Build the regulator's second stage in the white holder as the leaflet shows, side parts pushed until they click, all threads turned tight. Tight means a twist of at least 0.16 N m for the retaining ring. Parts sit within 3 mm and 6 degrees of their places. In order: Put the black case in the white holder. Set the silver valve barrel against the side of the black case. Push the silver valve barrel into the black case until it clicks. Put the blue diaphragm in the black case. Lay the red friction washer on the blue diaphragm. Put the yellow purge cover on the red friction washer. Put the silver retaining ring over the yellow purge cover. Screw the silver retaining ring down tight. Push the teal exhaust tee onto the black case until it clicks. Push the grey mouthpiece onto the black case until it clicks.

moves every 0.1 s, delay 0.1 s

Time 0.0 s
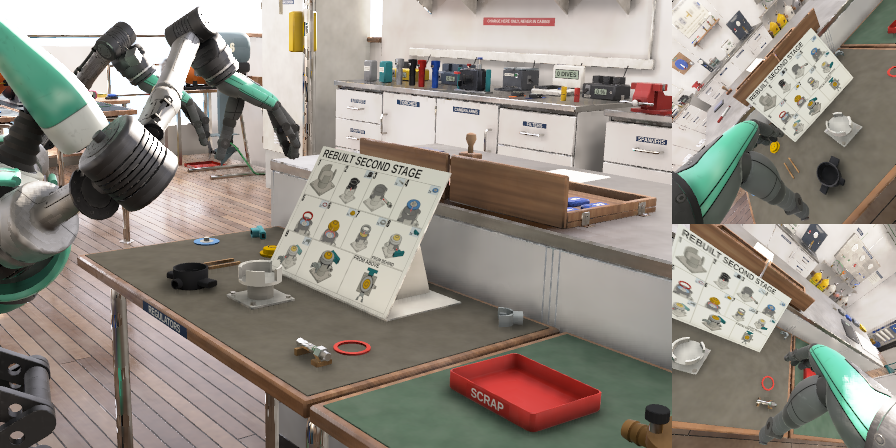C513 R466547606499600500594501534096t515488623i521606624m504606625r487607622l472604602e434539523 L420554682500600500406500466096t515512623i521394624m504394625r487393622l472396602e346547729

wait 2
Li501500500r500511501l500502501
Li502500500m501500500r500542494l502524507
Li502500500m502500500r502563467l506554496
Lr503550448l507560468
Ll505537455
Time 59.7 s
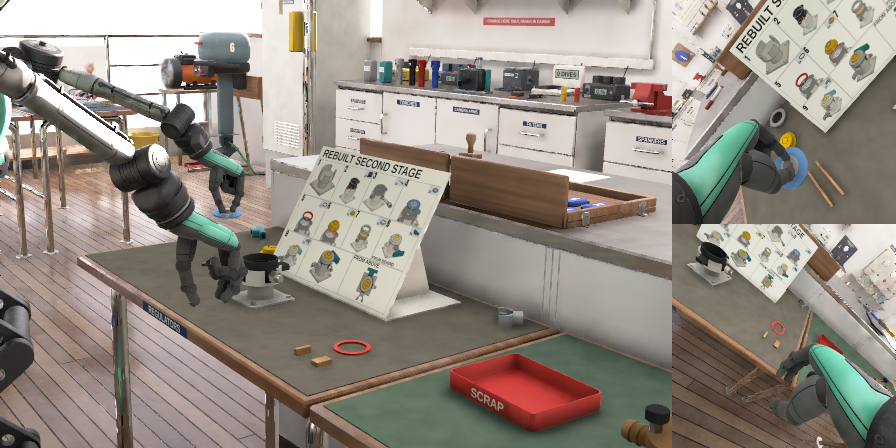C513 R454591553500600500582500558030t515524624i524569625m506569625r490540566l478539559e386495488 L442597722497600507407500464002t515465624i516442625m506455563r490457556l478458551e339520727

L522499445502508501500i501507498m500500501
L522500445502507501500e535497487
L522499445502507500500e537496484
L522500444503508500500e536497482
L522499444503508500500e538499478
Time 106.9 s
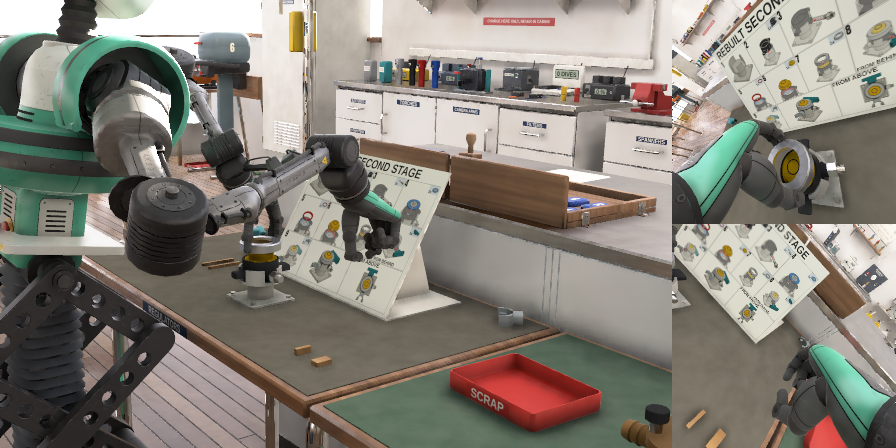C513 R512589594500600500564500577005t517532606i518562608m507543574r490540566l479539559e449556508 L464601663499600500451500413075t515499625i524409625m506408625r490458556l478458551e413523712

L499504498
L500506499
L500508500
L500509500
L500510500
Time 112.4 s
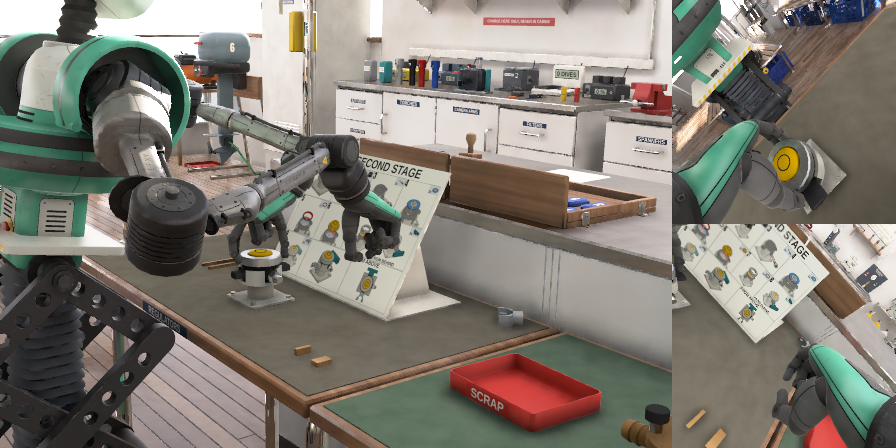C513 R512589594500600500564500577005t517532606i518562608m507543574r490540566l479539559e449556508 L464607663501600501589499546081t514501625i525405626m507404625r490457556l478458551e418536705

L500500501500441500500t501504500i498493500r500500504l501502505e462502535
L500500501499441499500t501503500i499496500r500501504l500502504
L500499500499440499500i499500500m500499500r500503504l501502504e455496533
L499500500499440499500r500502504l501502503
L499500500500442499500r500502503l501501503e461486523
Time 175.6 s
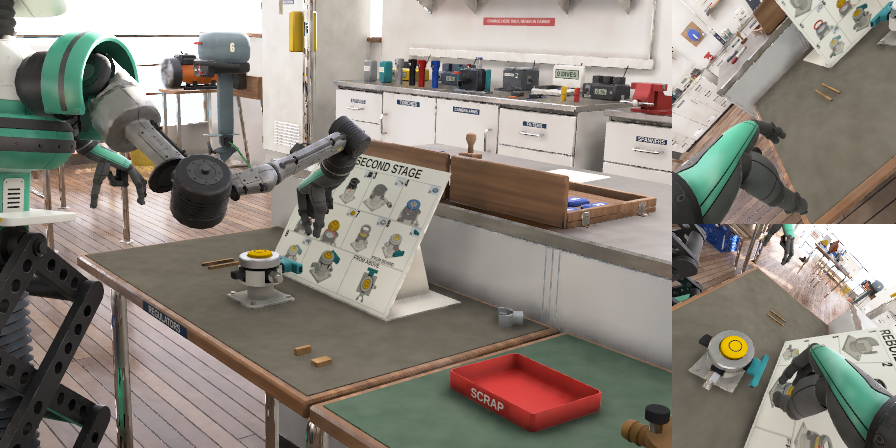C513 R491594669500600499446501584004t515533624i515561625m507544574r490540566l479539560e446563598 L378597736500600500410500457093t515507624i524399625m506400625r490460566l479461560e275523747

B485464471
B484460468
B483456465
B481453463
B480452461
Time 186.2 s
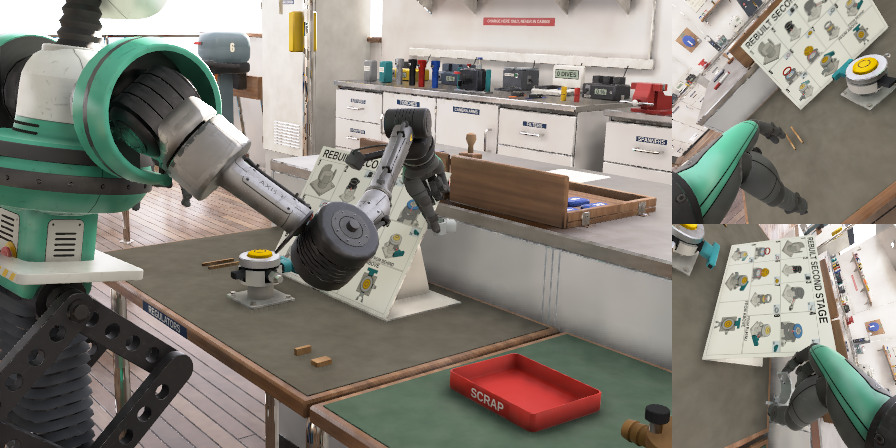C513 R540580628539592503494500600030t515516624i515576625m507545563r490543556l478541551e500568532 L409590702500600500411500455093t515507624i524399625m506400625r490460566l479461560e308531662

R441500502499490501500
R440501505500490501500
R440500506500491501500
R441500508500491501500
R442499509500492501500
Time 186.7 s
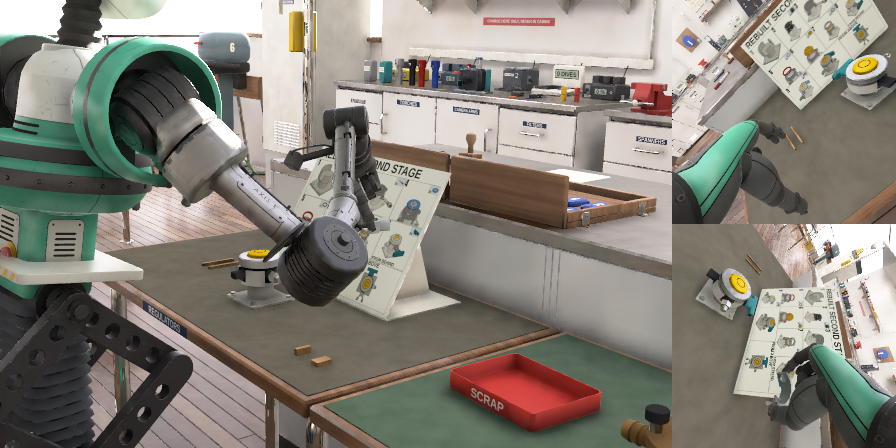C513 R511580630537592509478500597030t515516624i515576625m507545563r490543556l478541551e496572529 L409590702500600500411500455093t515507624i524399625m506400625r490460566l479461560e308531662

R442500511500492500500
R441500512500492500500
R442500513500492500500
R442500513500492501500
R443502513500492501500
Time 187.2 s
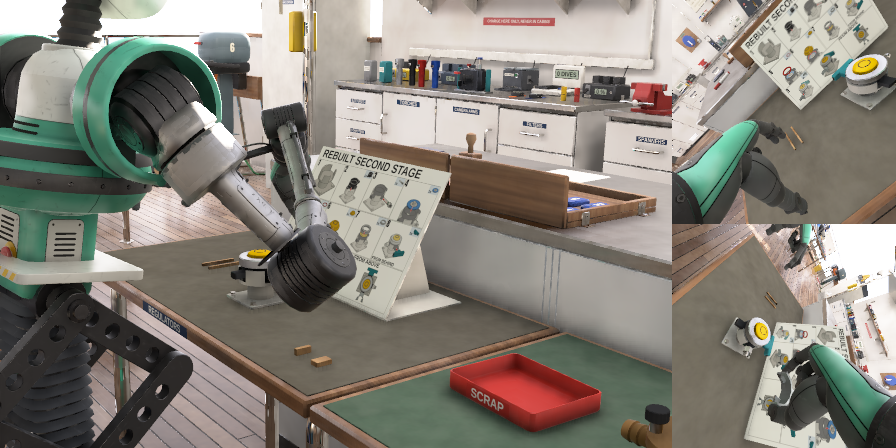C513 R482580635536592513464500593030t515516624i515576625m507545563r490543556l478541551e492577536 L409590702500600500411500455093t515507624i524399625m506400625r490460566l479461560e308531662

R442506513500492500500
R443511512500492500500
R445515511501493500500
R449524509501493501500
R452532507500493501500
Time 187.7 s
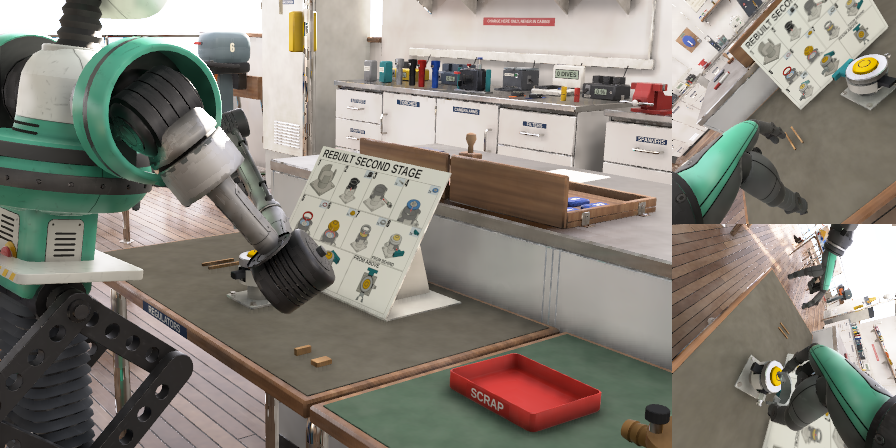C513 R454585642534592518453500588030t515516624i515576625m507545563r490543556l478541551e485582549 L409590703500600500411500455093t515507624i524399625m506400625r490460566l479461560e308531662

R459542505500494500500
R468547504500495500500
R482548506500496500500
R495542508501496500500
R505527509
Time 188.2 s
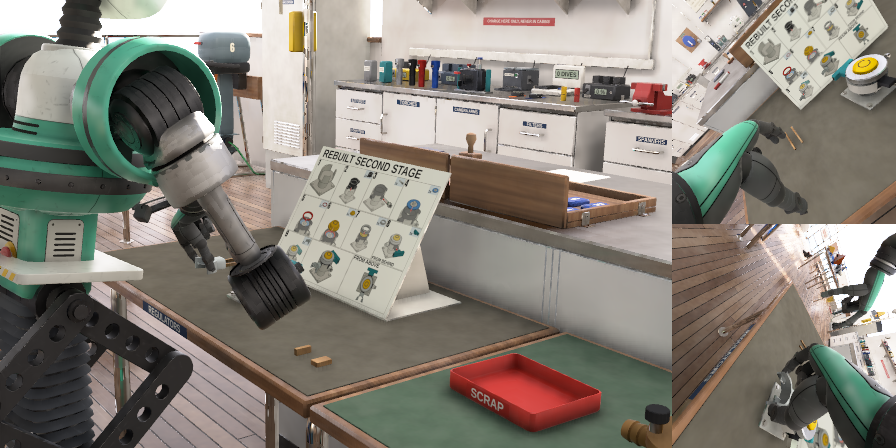C513 R438607645532592520445501584030t515516624i515576625m507545563r490543556l478541551e477588548 L408590702500600500411500455093t515507624i524399625m506400625r490460566l479461560e308531662

R508512507
R506502504
R503500501
hold
hold
hold
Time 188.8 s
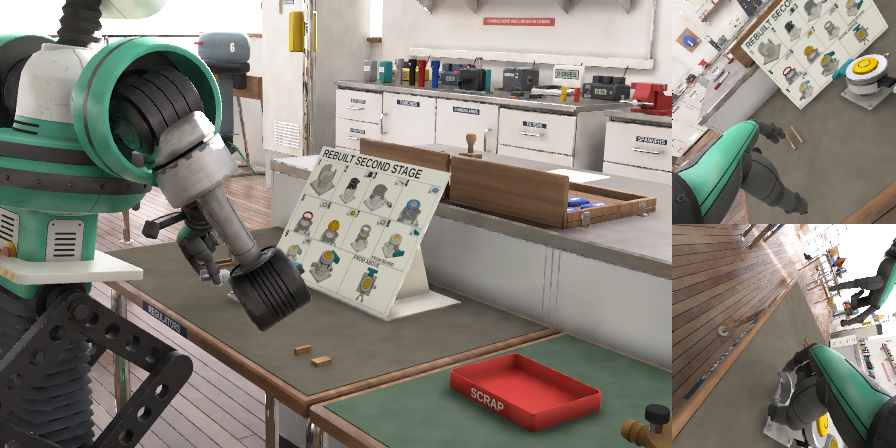C513 R440612648532592522444500583030t515516624i515576625m507545563r490543556l478541551e477588546 L409590703500600500411500455093t515507624i524399625m506400625r490460566l479461560e308531662

R501500500499500502500
R503500500498499503500
R504500500497498504500
R504500500498498504500
R504500501
R504500502499499501500
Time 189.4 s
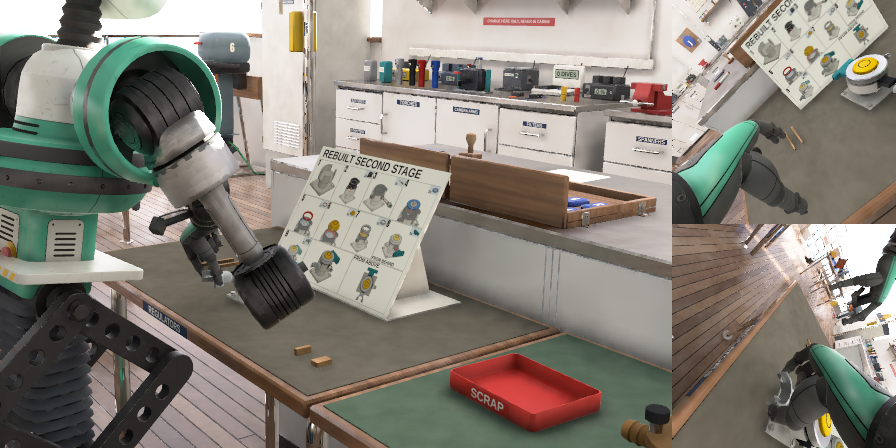C513 R441612647527594519442500582030t515516624i515576625m507545563r490543556l478541551e478587547 L409590703500600500411500455093t515507624i524399625m506400625r490460566l479461560e308531662

R504499503
R505499504
R506500504
R505500504
R504500503
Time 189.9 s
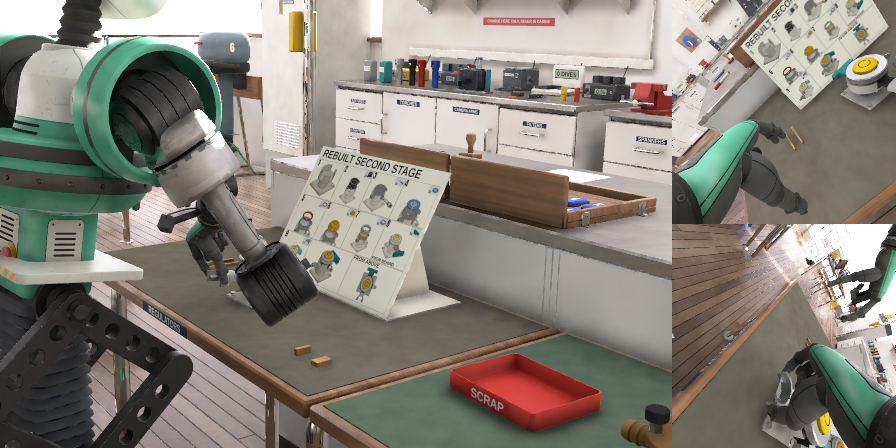C513 R444612649526595519442500581030t515516624i515576625m507545563r490543556l478541551e479586548 L409590703500600500411500455093t515507624i524399625m506400625r490460566l479461560e308531662

R503500502
hold
hold
hold
R503500500500498500500t503538488i504462487
R504500500500496500500t504544485i506457483
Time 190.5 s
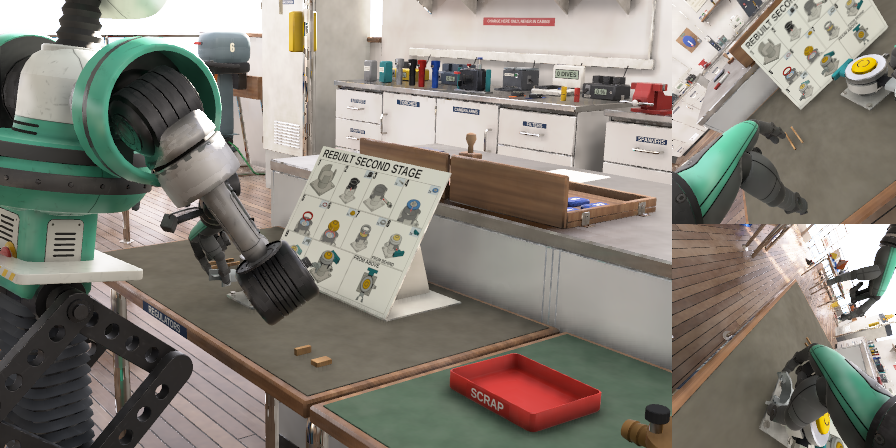C513 R444612650526595519441500581030t516516624i515576625m507545563r490543556l478541551e480586548 L408590702500600500411500455093t515507624i524399625m506400625r490460566l479461560e308531662

R503500502500502500500t505545484i499456482
R499500505501508500500t508547483i494459481
R502501504500502500500t509545483i502457482
R506501500500493500500
R506500500500498500500
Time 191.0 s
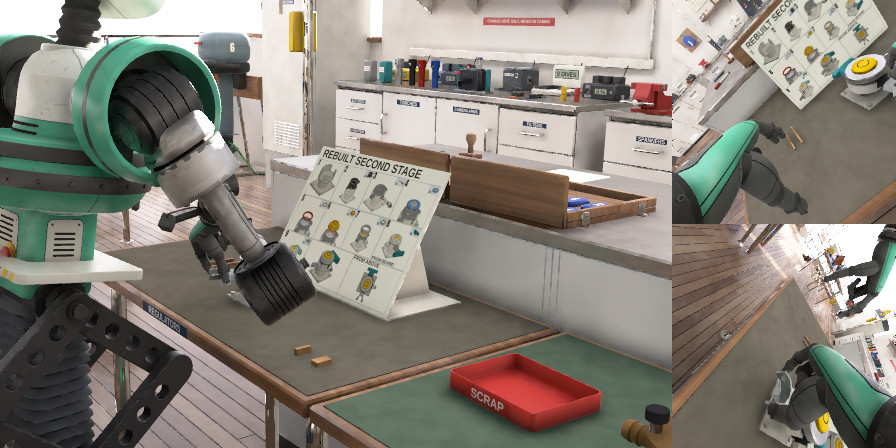C513 R444612651526595519443499582029t517517624i516576625m507545563r490543556l478541551e479586549 L408590702500600500411500455093t515507624i524399625m506400625r490460566l479461560e308531662

R504500503501508499500t503542485i506455482
R503500503500503499500
R505501500500493499500
R505501499500496500500t500541485i508454482
R502501501500505500500
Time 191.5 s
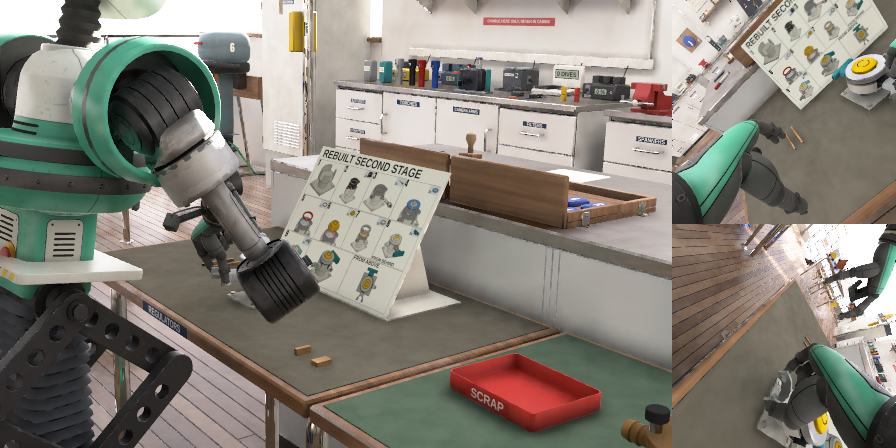C513 R445612651526595520440500580028t521519624i513578625m507545563r490543556l478541551e481585548 L408590703500600500411500455093t515507624i524399625m506400625r490460566l479461560e308531662

R500500501
R500501500500501500500t499540485i508453481
R501501499
R501500499500499500500
Rt499540485
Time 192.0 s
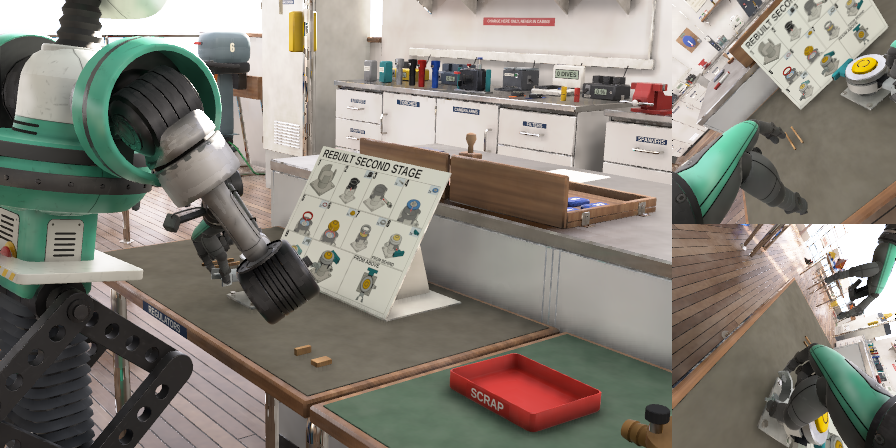C513 R445612651526595519442499581028t519519624i514578625m507545563r490543556l478541551e480586548 L409590703500600500411500455093t515507624i524399625m506400625r490460566l479461560e308531662

R501500500
hold
Rt499521495i504474494
R500500500t501500500i500499500
R499500499t501500500i500501500
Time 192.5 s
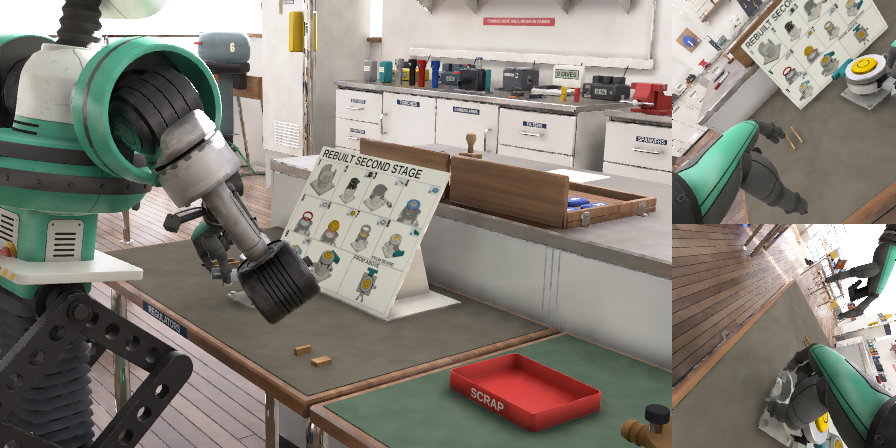C513 R445612650526595519442499581028t517518624i515578625m507545563r490543556l478541551e480586548 L408590702500600500411500455093t515507624i524399625m506400625r490460566l479461560e308531662

R498500499t501500500i499502500
R496500497t500499500i499502500
R494500496t501499500i500502500
R493500494t499492500i500505500m500499504r500498504l500500502
R492500494t498493500i501505500m500498507r500499503l500499503
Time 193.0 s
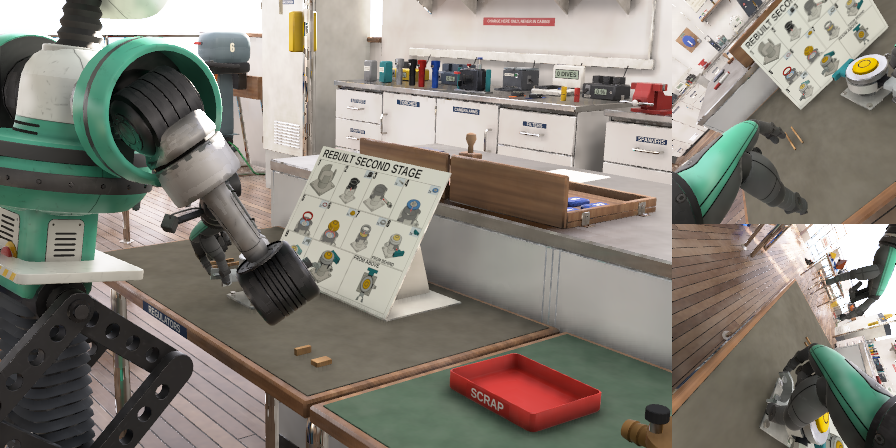C513 R444612650526595519442499581033t518515624i514582625m507545563r490543556l478541551e480586548 L409590703500600500411500455093t515507624i524399625m506400625r490460566l479461560e308531662

R493500495t498496500i501503500m500498507r500498507l500498506
R495500496t498501500i501499500m500500506r500499505
R497499498i500496500m500501504r500500504l500500503
Ri500496500r500500502l501500502
Rm500500502r500500502
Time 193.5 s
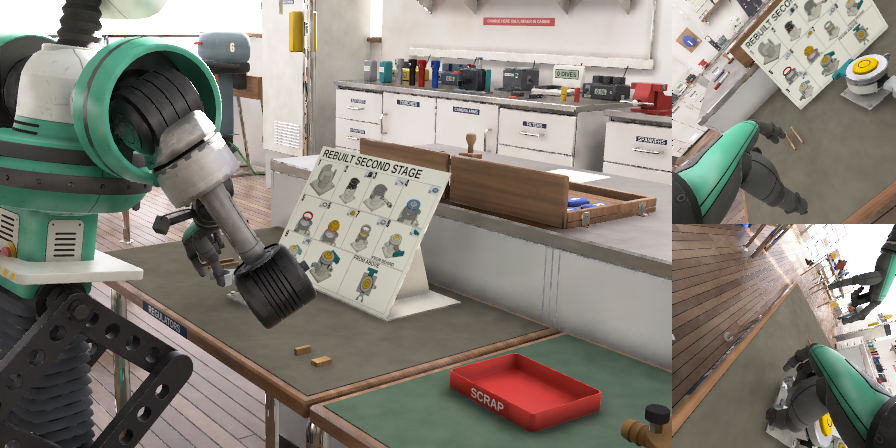C513 R441612647526595519442499581039t515511624i515585625m507543573r490541563l478539557e479587546 L409590703500600500411500455093t515507624i524399625m506400625r490460566l479461560e308531662

hold
Rr500499501l500500501
Rt500502500i500497500
R500500499t500508500i500491500r500500501
Rt500512500i500488500
R500501500499500501500t500511500i500488500
R501502500498500502500t500509500i500488500
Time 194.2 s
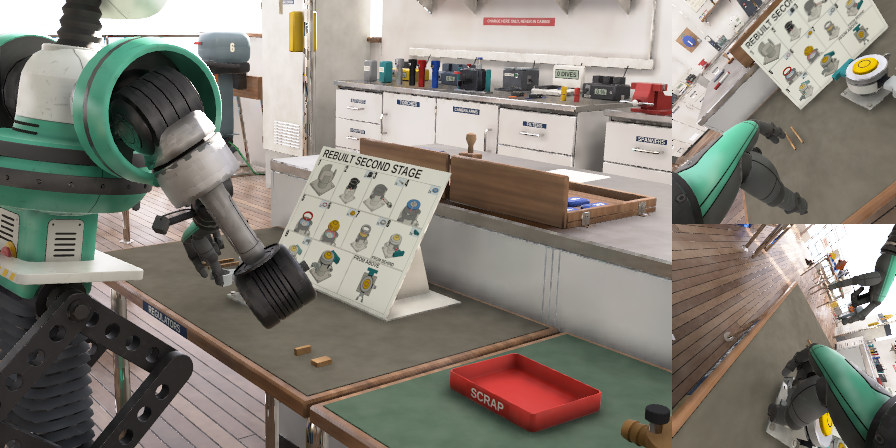C513 R441612647526595519442499581026t515518624i515574625m507543574r490540566l478539559e479587546 L409590703500600500411500455093t515507624i524399625m506400625r490460566l479461560e308531662

R501502500497499503500t500509500i501490500
R501502500497499504500t500509500i500495500
R501503500497499504500t500501500i500497500
R502503500497500504500t500500499i500496499m500500498r500500498l500500499
R502503500497500504500t500502500i500499500m499500500r499500500l501500500
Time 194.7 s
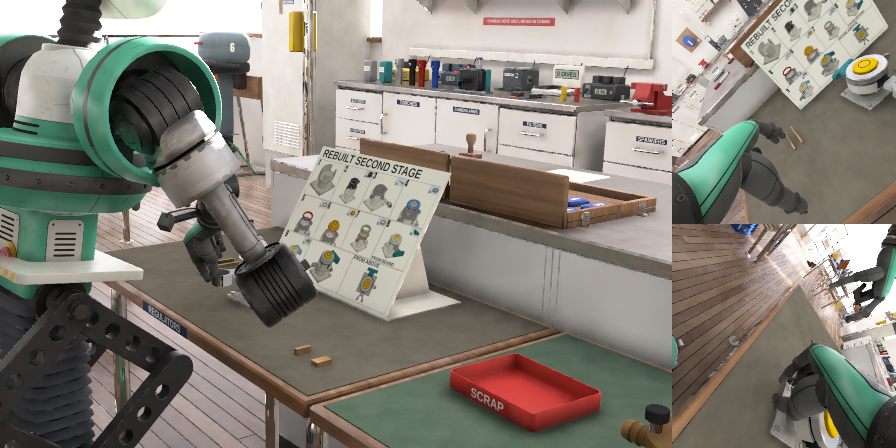C513 R441613647521597515441500581007t515531624i515562625m507543574r490540566l478539559e479586547 L409590703500600500411500455093t515507624i524399625m506400625r490460566l479461560e308531662

R501502500497499504500t500503500i500498500m500500499r500500499
R501503500498499503500i500499500m500500499r500500499l500500499
R501502500498499503500t500499500i500501500m500500501r500500501l500500501
Rt500501500r500500501
R501500500499500501500l500500501
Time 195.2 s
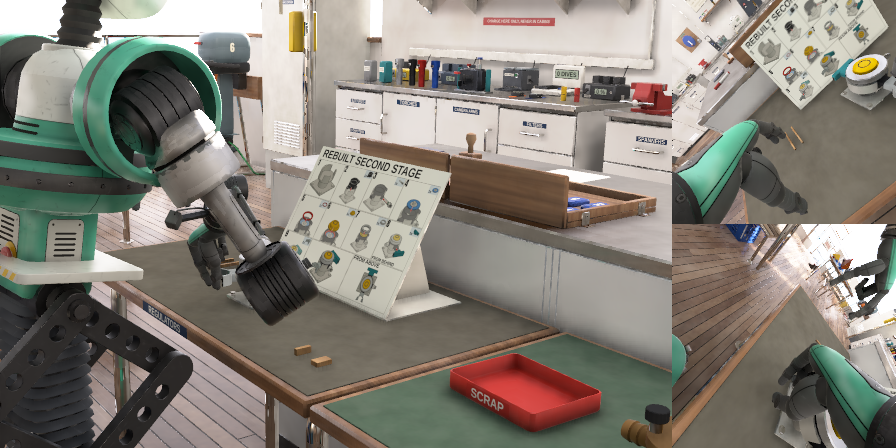C513 R442615647515598511440500580004t515532624i516559625m506543573r490540565l479539559e480586548 L409590703500600500411500455093t515507624i524399625m506400625r490460566l479461560e308531662

R502500501
R503500503
R504500503
R505500503
R505500503
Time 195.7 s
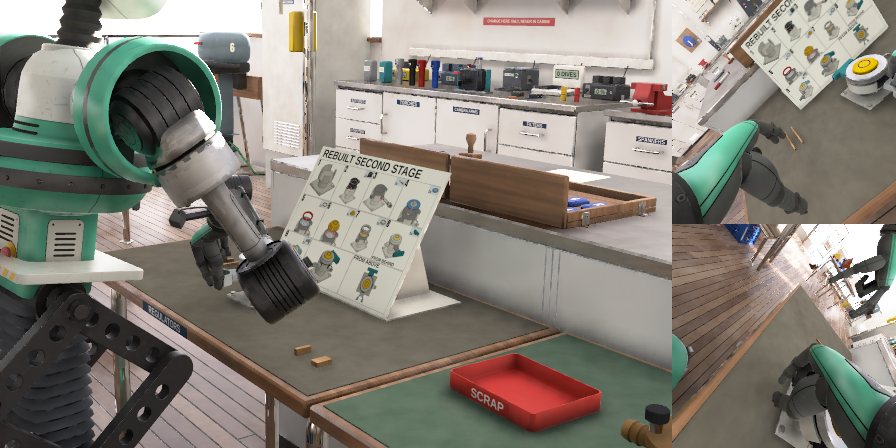C513 R443615648514599510440500580004t515533624i516561625m506543575r490540566l478539560e480586548 L409590703500600500411500455093t515507624i524399625m506400625r490460566l479461560e308531662

R505500503
hold
R503500502t497500500
hold
Rt496500500
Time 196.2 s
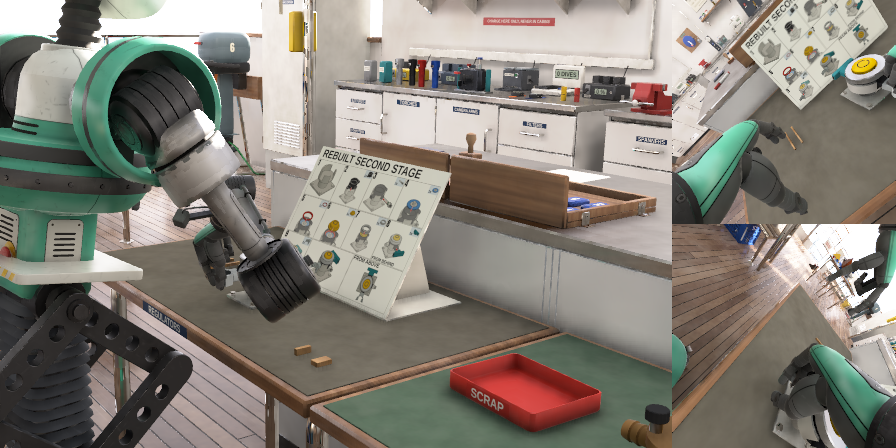C513 R444615649513599510440500580004t518533624i516560625m506543575r490540566l478539560e480585549 L408590702500600500411500455093t515507624i524399625m506400625r490460566l479461560e308531662

Rt495500500
R503499502i499501500
R505500504
R507500505t494500500
R508500505i499502501
R509500505t492500500
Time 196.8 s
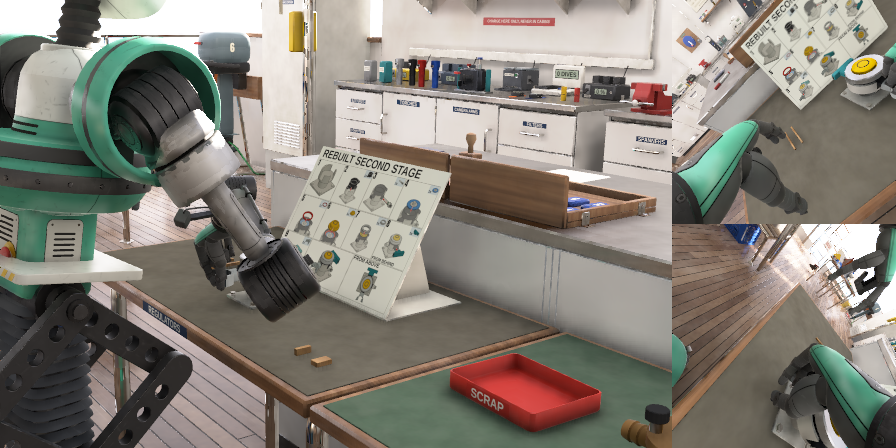C513 R444615649513599510440500580003t518533625i516559625m506543575r490540566l478539560e480585549 L408590702500600500411500455093t515507624i524399625m506400625r490460566l479461560e308531662

R509501506t491499500i498503501
R509501506
Rt489498499i498504500
hold
Rt488498499i498505501
Rt487498499i498506501
Ri498506501
R509501506t486497499i498506501
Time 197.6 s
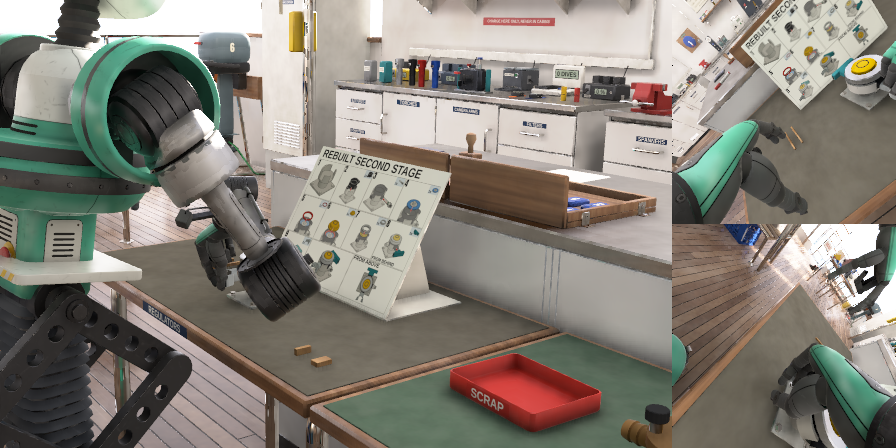C513 R445615649513599510439500580002t519534624i516559625m506543575r490540566l478539560e481585549 L408590702500600500411500455093t515507624i524399625m506400625r490460566l479461560e308531662

R510502506t485497499i498507501
R510502506i498507501
R509501506t485496499
R509501506i498507501
Rt484496499
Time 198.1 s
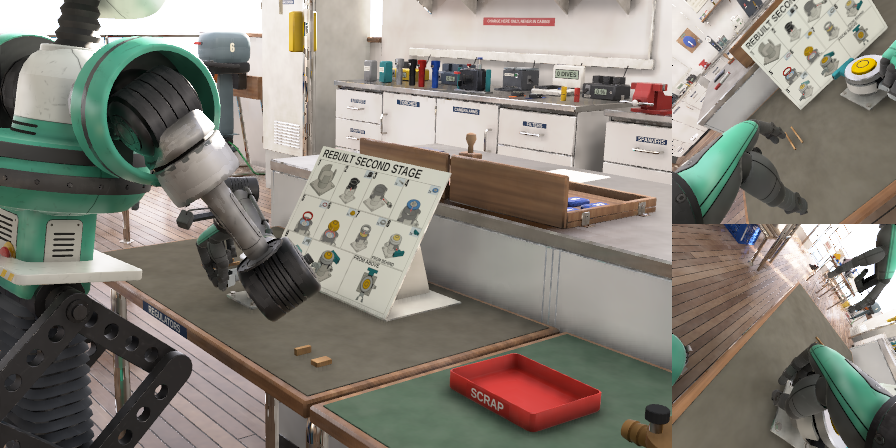C513 R445616650513599510440500580002t517534624i516560625m506543575r490540566l478539560e481585550 L408590702500600500411500455093t515507624i524399625m506400625r490460566l479461560e308531662

hold
Rt483495499
Ri498508501
R509502506t482495499
R510502506
R510503507t481494499
R511504507t481494499i498509501
hold
Rt480494499
Rt480493499
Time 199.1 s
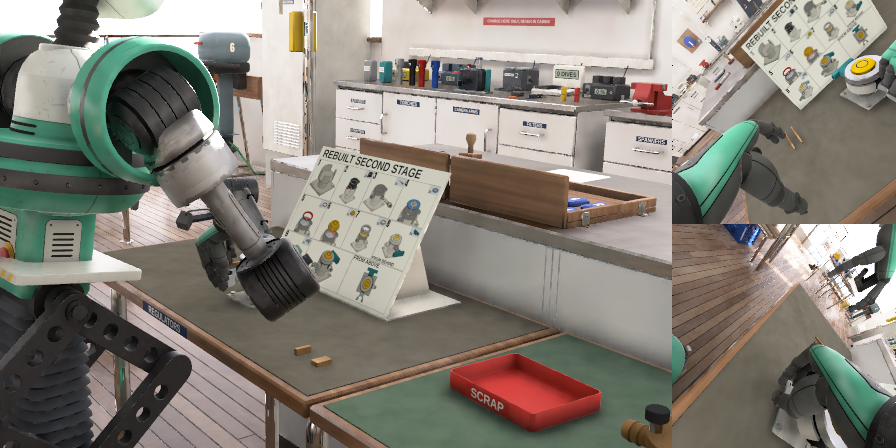C513 R445616650513599510440500580002t517534624i516559625m506543575r490540566l478539560e480585550 L408590702500600500411500455093t515507624i524399625m506400625r490460566l479461560e308531662

Rt479493499i497510502
Rt479493498
R511503506i497510502
R508502504t479492498
R504501502t479492498
R499499499
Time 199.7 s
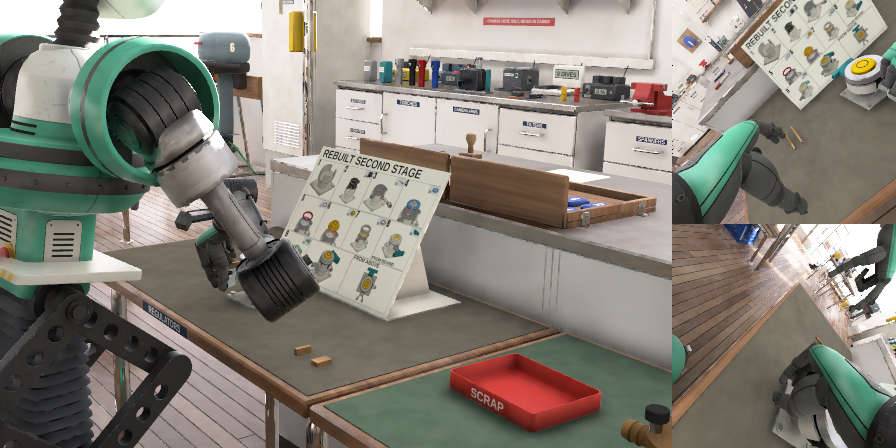C513 R445616649513599510440500580005t515534624i515563626m506543575r490540566l478539560e480585549 L408590702500600500411500455093t515507624i524399625m506400625r490460566l479461560e308531662

R497498497
R498497498t485497497i499503500
Rt487499497i500496499
Rt491500498i501493499
Rt493501499i501493499
